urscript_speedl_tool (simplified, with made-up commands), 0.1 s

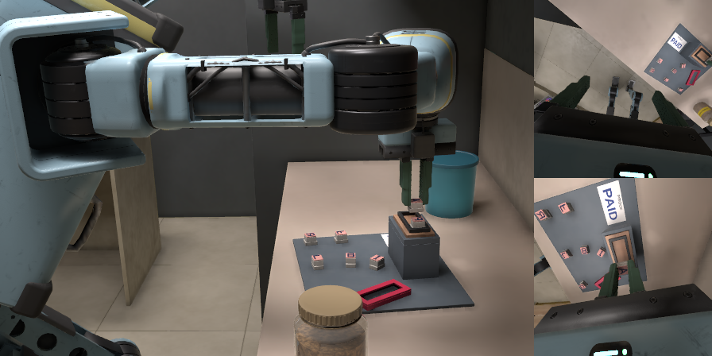R 221 381 1021, 0 100 0, 100 0 6, 17. L 26 174 1287, 0 100 0, 37 0 -93, 110. Base. Camera 509, -1 32 95, 100 4 0

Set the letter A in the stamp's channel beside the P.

right: speedl(in_tool([0.002, 0.005, 0.008, 0.00, 0.00, 0.00]), a=5)
right: rq_move(255)
left: speedl(in_tool([0.000, 0.000, 0.000, 0.00, 0.00, 0.00]), a=5)
left: rq_move(0)
set_base([0.000, 0.000, 0.00])
